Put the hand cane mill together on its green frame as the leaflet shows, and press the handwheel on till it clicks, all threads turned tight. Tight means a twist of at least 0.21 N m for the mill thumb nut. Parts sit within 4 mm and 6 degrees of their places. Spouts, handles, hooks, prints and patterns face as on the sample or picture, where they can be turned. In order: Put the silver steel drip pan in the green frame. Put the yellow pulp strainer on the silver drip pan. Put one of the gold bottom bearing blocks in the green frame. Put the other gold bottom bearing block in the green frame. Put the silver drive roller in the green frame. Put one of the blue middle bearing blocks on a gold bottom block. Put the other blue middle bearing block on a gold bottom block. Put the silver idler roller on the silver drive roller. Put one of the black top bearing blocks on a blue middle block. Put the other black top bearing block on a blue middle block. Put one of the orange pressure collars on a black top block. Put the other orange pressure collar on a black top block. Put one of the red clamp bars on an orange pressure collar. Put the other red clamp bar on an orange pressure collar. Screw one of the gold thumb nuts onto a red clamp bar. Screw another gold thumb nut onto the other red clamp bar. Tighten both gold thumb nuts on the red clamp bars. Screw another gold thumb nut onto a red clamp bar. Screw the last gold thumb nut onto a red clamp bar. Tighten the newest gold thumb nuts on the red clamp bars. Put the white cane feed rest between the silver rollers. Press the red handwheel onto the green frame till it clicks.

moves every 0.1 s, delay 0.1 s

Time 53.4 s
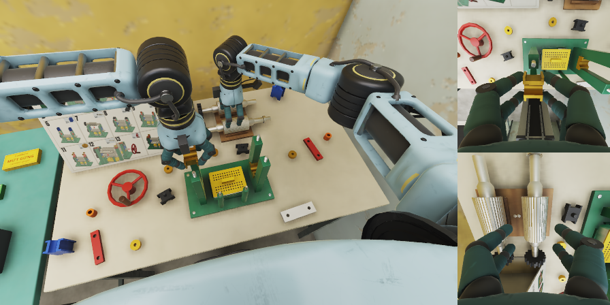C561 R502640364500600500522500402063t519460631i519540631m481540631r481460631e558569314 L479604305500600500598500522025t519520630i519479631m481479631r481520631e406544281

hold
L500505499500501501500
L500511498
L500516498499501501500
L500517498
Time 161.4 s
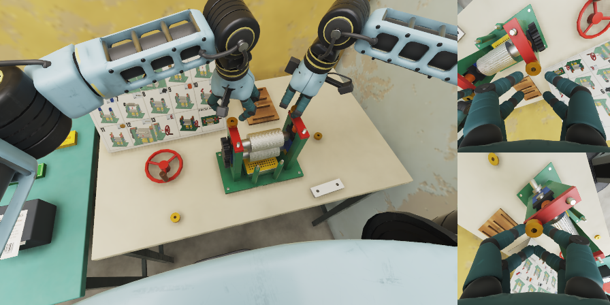C561 R540606343485599508448499414020t519483630i519519631m481506626r481494626e608551292 L503600336505598517404500527032t519524631i519476631m481476631r481524631e433552291

R508500503500573500500
R507500501500563500500
R506500500500549500500
R504500499500531500500
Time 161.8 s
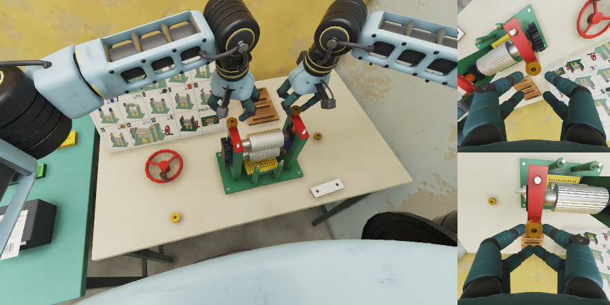C561 R543606345495599516402498479020t519482631i519518631m481506626r481494626e608551292 L503600336505598517404500527032t519524631i519476631m481476631r481524631e433552291

hold
hold
hold
hold
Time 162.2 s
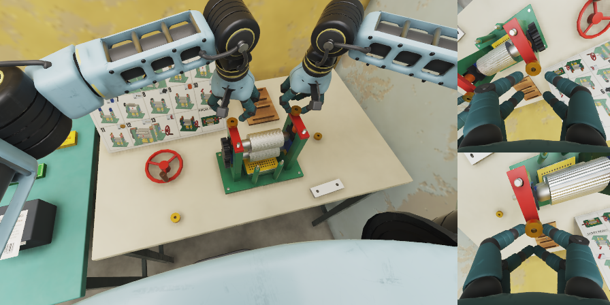C561 R544606345499599517400498506020t519482631i519518631m481506626r481494626e608551293 L503600336505598517404500527032t519524631i519476631m481476631r481524631e433552291

hold
Rt500507498i500487496m500496499r500504499
R499499499t500499500i500499500m500501500r500501500
R499498499t500498500i500502500m500502500r500498500
R499497499501499500500t500496500i500504500m500504500r500496500
R498494498501491499500t500495500i500505500m500509502r500491502
R496490497501480498500t500495500m500512503r500488503
R493491496501461498500t500498500i500502499m500511503r500489503
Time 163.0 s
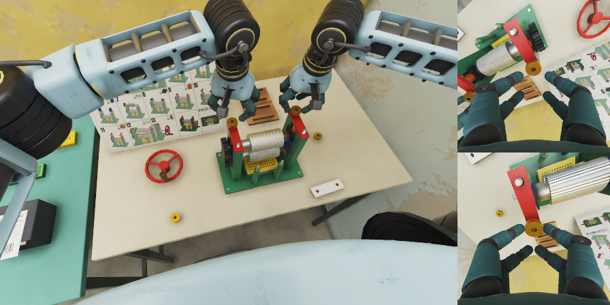C561 R544606345499599517400499504028t519478631i519523631m481510627r481490627e608551292 L503600336505598517404500527032t519524631i519476631m481476631r481524631e433552290

R491494496500443499500i500500499m500509503r500491503e503497497
R491497495500431500500i500499500e503498497
R492499494500426500500m500504501r500496501e502498498
R493499492500424501500
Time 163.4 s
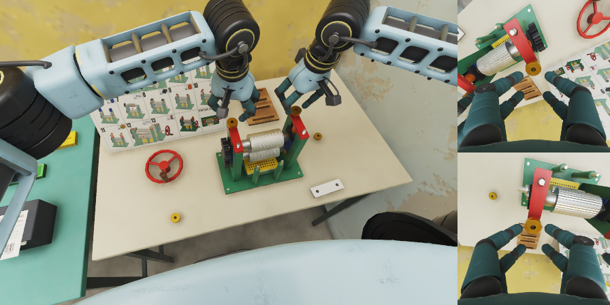C561 R542604344493599516408500460032t519476631i519524631m481521630r481479630e608551292 L503600336505598517404500527032t519524631i519476631m481476631r481524631e433552291

R494499490500423501500
R496499489500423501500
R498499489501423500500
R501499489501423500500
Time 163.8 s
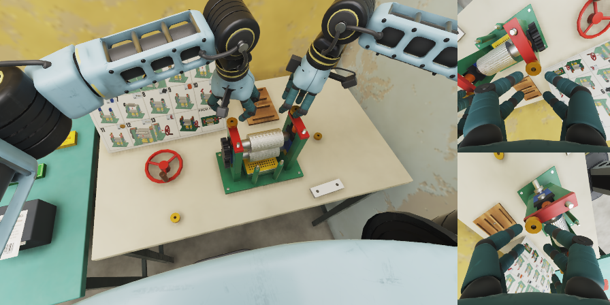C561 R539603341483599503481499402032t519476631i519524631m481524631r481476631e608551292 L503600336505598517404500527032t519524631i519476631m481476631r481524631e433552290

R503499490501423500500e492498510
R504500490500423500500
R506499492500423500500
R507499493500423500500
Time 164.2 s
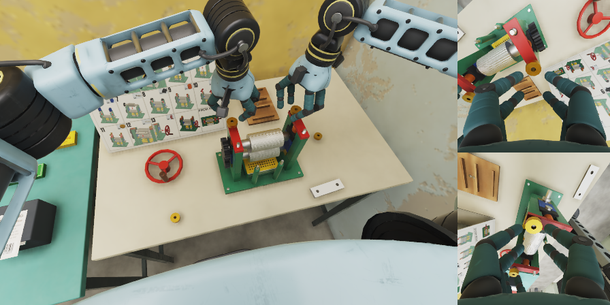C561 R540603338487599489563500422032t519476631i519524631m481524631r481476631e606550294 L503600336505598517404500527032t519524631i519476631m481476631r481524631e433552290

R508499495500424500500
R509499497500424500500
R509499500500424500500
R509499502500423500500e494498506
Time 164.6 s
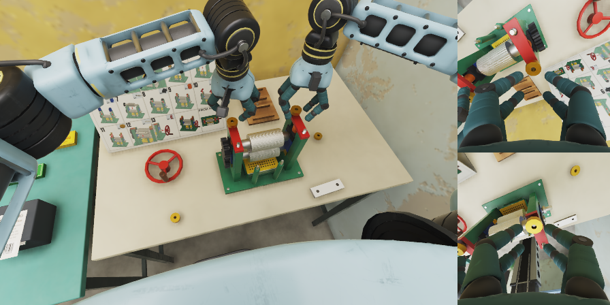C561 R543603336500599483600500498032t519476631i519524631m481524631r481476631e603551297 L503600336505598517404500527032t519524631i519476631m481476631r481524631e433552290

R508500504500423500500e494498505
R506499505500423500500e497496503 L499503498
R505499506500423499500 L500507498
R503500507500423499500 L500510498
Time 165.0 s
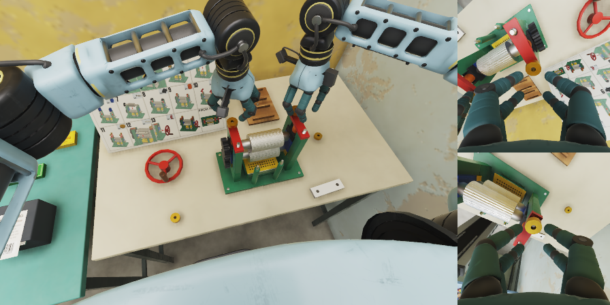C561 R546603337511599487574500567032t519476631i519524631m481524631r481476631e602550299 L503600336505598517404500527032t519524631i519476631m481476631r481524631e433552290

R501502508500425500500 L500510498
R499504507500436500500 L499510498
R498506505500449500500t500504500i500495500m500495500r500504500 L499509498t500494500i500505500m500505500r500495500
R499505503500468499500 L499506498
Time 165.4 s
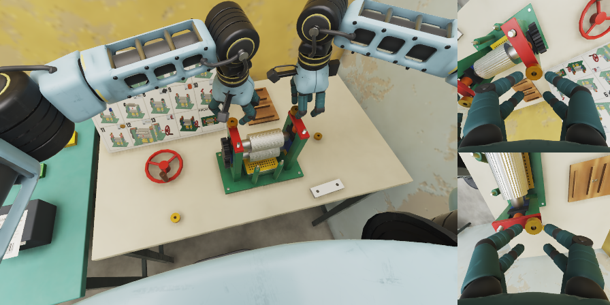C561 R548604341517599502488500599032t519476631i519524631m481524631r481476631e602550298 L503604335505598517404500527032t519524631i519476631m481476631r481524631e433554290

Rt500504500i500495500r500504500 L499504499t500494500i500505500m500505500r500495500
R499501499t500504500i500500499m500496500r500504500 Lt500498499i500502499m500502499r500498499
Rt500502499i500495498m500497499r500503499 Lt500493497i500510497m500509497r500491497
Rt500507497i500486495m500489496r500511496 Lt500488495i500519493m500517493r500483493
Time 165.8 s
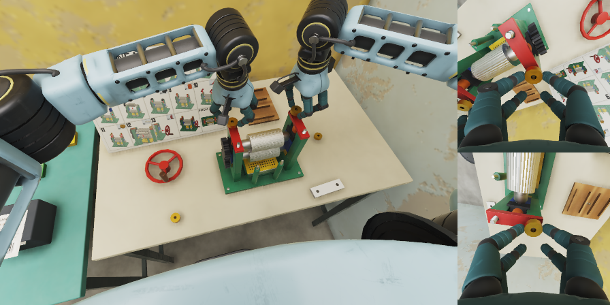C561 R547606342516598507461500592025t519479631i519521631m481519631r481480631e603551297 L503605335505598517404500527023t519519632i519480631m481481631r481519631e433555290

R499500499500502500500t500512495i500478491m500482492r500518492 L500500499500501500500t500485494i500523490m500520491r500480491
R500500497500512500500t500514495i500476490m500482492r500518492 L501499498500512500500i500522491m500514494r500486494
R501499495500526500500t500512496i500480492m500490496r500509496 L502499497500526500500t500485494i500523490m500509496r500491496
R501499493500546500500t500507498i500487496m500502501r500498501 L504499495500545500500
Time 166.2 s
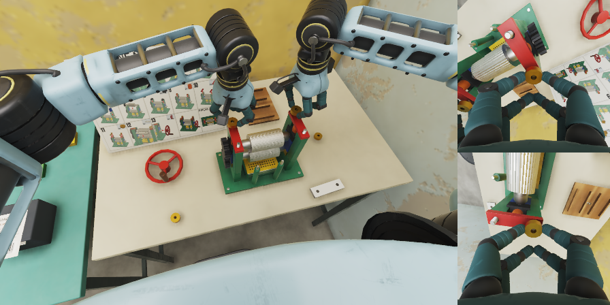C561 R547606342516598506464500593022t519481630i519519630m481506626r481494626e603551297 L504606335505598517405500530020t519518630i519482631m481494626r481506626e433555290

R500499491500562500500t500506499i500488497m500503502r500497502e495499505 L505499493500561500500
R498499489500572500500t500508498i500486496m500500501r500500501e496499504 L505499491500571499500
R496499489500576500500t500510497i500483494m500497499r500503499e498500502 L504499490500576499500
R494500490500577499500t500511496i500481493m500494497r500506498e499502501 L502499489500577499500
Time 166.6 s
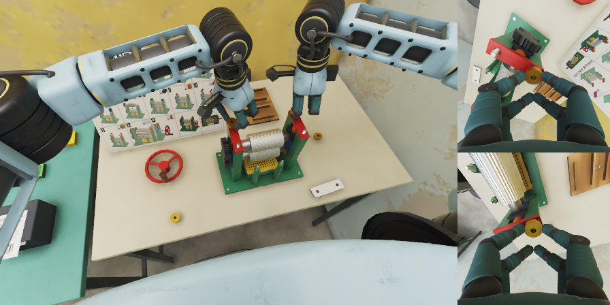C561 R547606339516599495524501597022t519481630i519519631m481508627r481492627e602551298 L505606334513599511438500579020t519518630i519481631m481494626r481506626e431555290

R492500491500578499500t500513496i500479492m500493497r500507497e500502500 L500499488500578500500
R490500493500578499500t500514495i500477490m500491496r500509496 L498499488500578500500
R490500495500578500500r500508496 L496499489500578500500
R489499497500578500500m500492496 L493499490500578499500
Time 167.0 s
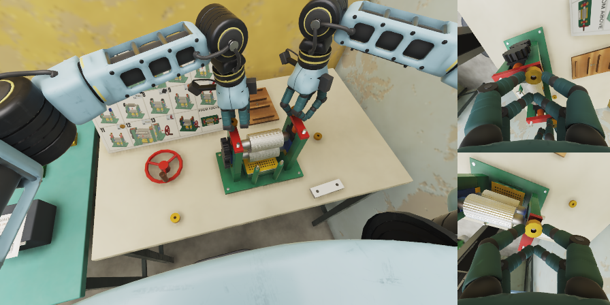C561 R545606337507599484590500543021t519481630i519519631m481506627r481494627e602551298 L506606330517599496521500598020t519518630i519481631m481494626r481506626e433556290

R489499499500578500500 L492499491500578499500
R489499502500578500500 L490499494500578499500
R490500504499579500500 L489499495500578500500
R492500505499579500500e509497491 L489499498500577500500
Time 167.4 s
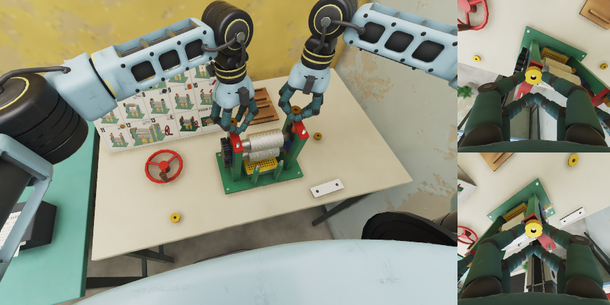C561 R542606337493599485591500458021t519481630i519519631m481505627r481494627e604552296 L504606327508598484589500546020t519518630i519481631m481494626r481506626e437555291

R493500507500578500500 L489499500500577500500
R495499508500578500500 L489499502500578499500
R497499509500578500500 L490500504501578499500
R500499509500578501500 L492500506501578499500
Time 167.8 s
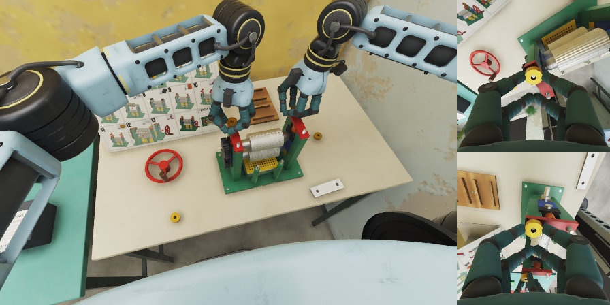C561 R539606339484599494535500406021t519481630i519519631m481505627r481494627e607551293 L501606327495598483596500471020t519518630i519481631m481494626r481506626e442553291

R502500508500578500500 L493499508501578500500
R504500507500578500500 L496499509500578500500
R506500506500579500500e499497502 L498499509500578500500
R507499505500579500500 L500499509500578500500
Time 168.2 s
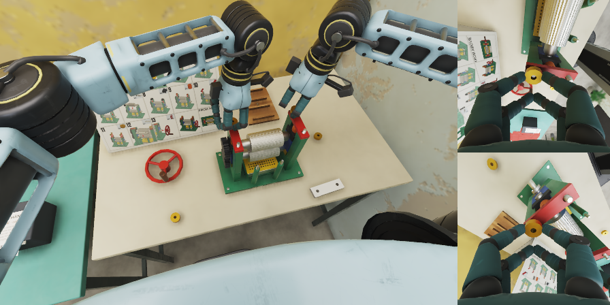C561 R540606343486599510440500420021t519481630i519519631m481505627r481494627e609552291 L498606330484599495528500404020t519518630i519482631m481494626r481506626e443550291

R508499503500576500500 L502499509501576500500
R508499501501566500500 L503499507501565500500
R506499499501552500500 L503499505500551500500
R504499499501533500500 L502499502500532500500
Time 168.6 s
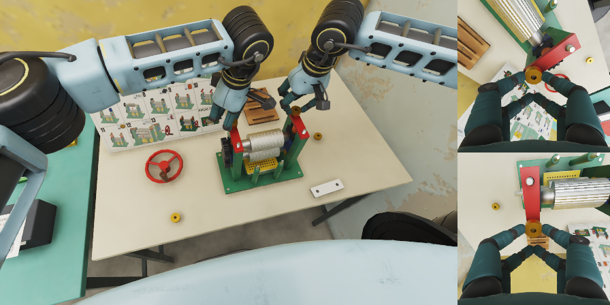C561 R543606345499599517400500492021t519481630i519518631m481505627r481494627e607551293 L498606333485598509447500415020t519518630i519482631m481494626r481506626e440548291

hold
hold
R500499499500502500500 L500499499500502499500
hold
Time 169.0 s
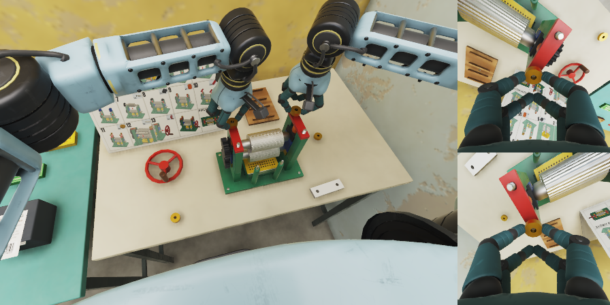C561 R544606345504598517402500521021t519481630i519518631m481505627r481494627e607551294 L499606334488598513425500434020t519518630i519482631m481494626r481506626e438548291

hold
L500499499500500500500
Rt500507498i500488496m500496498r500504498
Rt500499500i500499500m500499500r500499500
R499498499t500498500i500502500m500502500r500498500 Lt500493498i500512496m500504498r500496498
Rt500496500i500504500m500504500r500496500 Lt500499500i500499500m500501500r500501500
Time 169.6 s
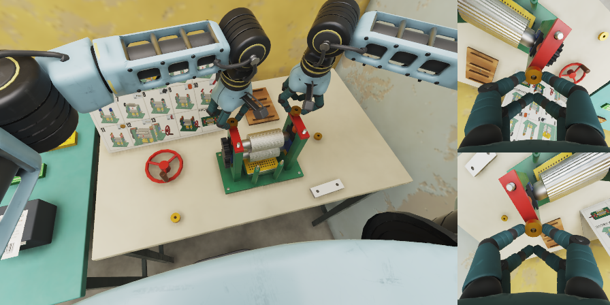C561 R545606345504598517402500521022t519481630i519519631m481506627r481493627e607551294 L499606335489598513425500434020t519518630i519482631m481494626r481506626e438548291

R498496499500494500500i500504500m500504500 L500498499t500502500i500498500m500498500r500502500
R497493498500483500500i500502500 L499497498t500504500i500496500m500496500r500504500
R495492498500466500500t500500501m500510502r500491502 L499496498500493500500i500496500m500495500r500504500
R493494497500449500500m500511503r500489503 L498493496500482500500i500498500
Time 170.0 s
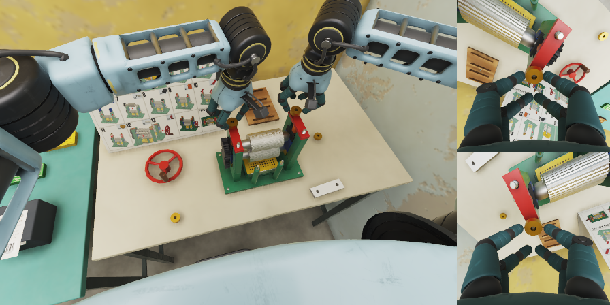C561 R544605345502599517401500511030t519477630i519523631m481510627r481489627e607551293 L499605334489598513425500434027t519522631i519479631m481491627r481509627e438548291

R491496497500437500500t500500501i500501500m500511503r500490503 L497493494500464500500i500499500m500492502r500508502
R491498495500431500500t500499500m500508502r500493502e504498496 L496494492500446500500i500499500m500490503r500510503
R492499494500428500500e503498497 L496497491500433500500t500501500m500490503r500510503
R493499492501427500500m500503501r500497501e501498499 L497499489500426500500m500493502r500508502
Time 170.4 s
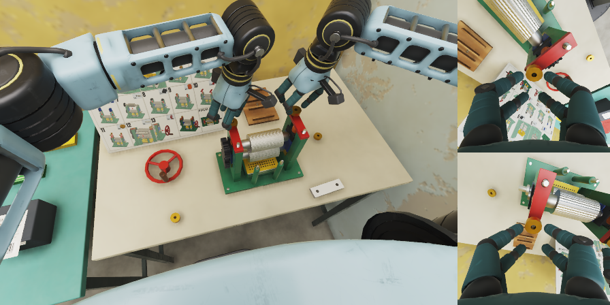C561 R541604344491599514417500445031t519476631i519524631m481522630r481478630e608551292 L498604333485599507459500409030t519523631i519477631m481483629r481517629e440547291

R494499491501427500500 L499500489500423501500m500495502r500505502
R496499490500427501500 L501499489500423501500
R497499489500427501500 L503499490500423501500r500502501
R499500489500427501500 L505499491500423500500
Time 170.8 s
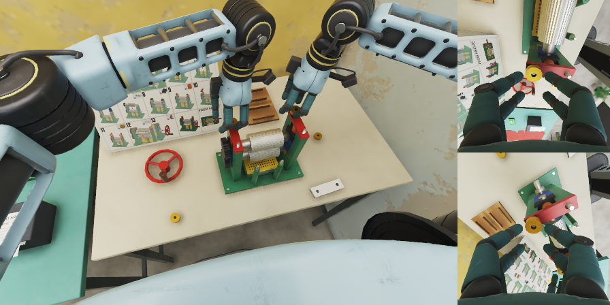C561 R539603341484599504474500403032t519476631i519524631m481524631r481477631e608551291 L498603330484599494533500406031t519524631i519476631m481477631r481523631e443549291

R501500490500427500500 L506500492500422500500
R503499491500427500500 L508499494500422500500
R505499491500427500500e490498510 L508500496500422501500e491509500
R507499492500427500500 L509500498500422500500e489511500
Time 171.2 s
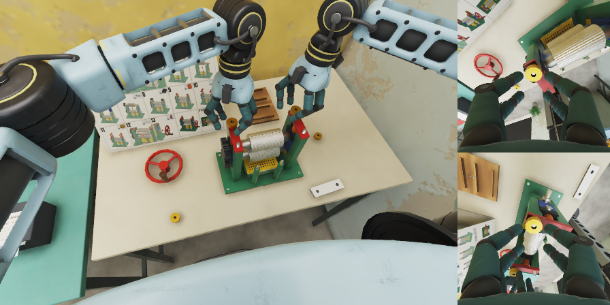C561 R540604338487598489562500422032t519476631i519524631m481524631r481476631e606552294 L501603327496599483597500476031t519524631i519476631m481476631r481524631e442551291

R508499494500427500500 L509500501500422500500
R508499496500427500500 L508499502500423500500
R508499498500427500500 L507499504500423500500
R509499500500427500500 L505499506500422500500
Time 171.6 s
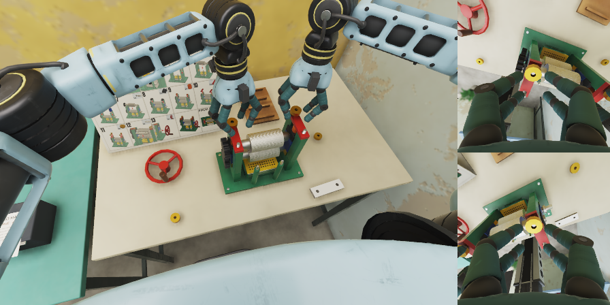C561 R543604336499598482600500493032t519476631i519524631m481524631r481476631e603551297 L505604328510599487580500560031t519524631i519476631m481476631r481524631e437554291

R508499502500427500500 L504499507500422500500
R508499504500427500500 L502499508500422500500
R506499505500427500500 L500499508500422500500
R505500506500427500500e498496502 L497500508500422499500
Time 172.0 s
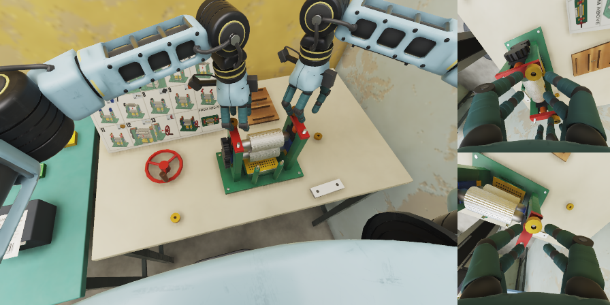C561 R547604337512598487572500569032t519476631i519524631m481524631r481476631e602551299 L507603331517599499505500600031t519524631i519476631m481476631r481524631e433554290

R502500507500427500500 L495500508500422499500
R501501508500427500500 L493501507500423499500
R499503507500433500500 L493503505500429500500
R499505506500444500500 L493505503500441500500
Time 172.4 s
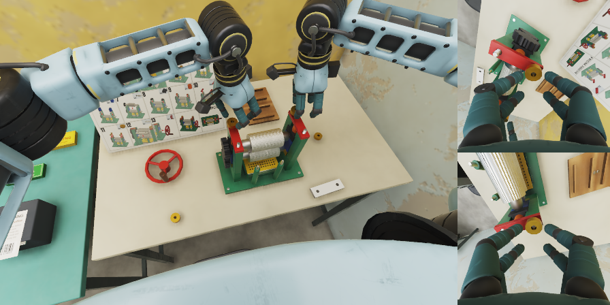C561 R548604340517599500498500600032t519476631i519524631m481524631r481476631e602550298 L505604334512599513426500567031t519524631i519476631m481476631r481524631e431552290

R499505504500461500500t500505500i500495500m500495500r500504500 L495505501500458500500t500496500i500505500m500505500r500495500
R498504502500478500500 L496504500500476500500
Rt500505500i500495500m500495500r500504500 Lt500496500m500505500r500495500
Rt500504500i500496500m500496500r500504500 Lt500496500i500504500m500504500r500496500
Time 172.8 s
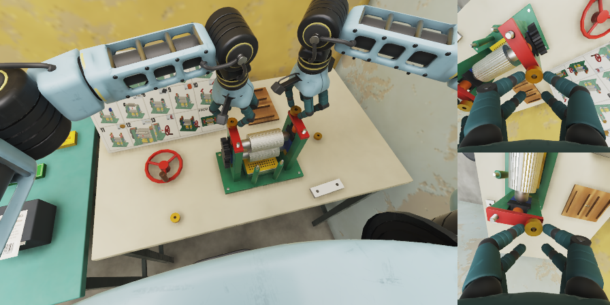C561 R547606342516599507456500590024t519480631i519520631m481520631r481479631e603551297 L503605335505599516404500528025t519521631i519480631m481480631r481520631e433552290

Rt500503499i500496499m500496499r500503499 Lt500496499i500507498m500507498r500493498
Rt500509497i500487496m500489496r500511497 Lt500491497i500516494m500515494r500485494
R500500498501507500500t500514494i500479491m500482492r500518492 L500500498501507500500t500486494i500523490m500520490r500480490
R500500496501518500500t500515494i500478490m500482492r500518492 L502500498501518500500m500515493r500485493
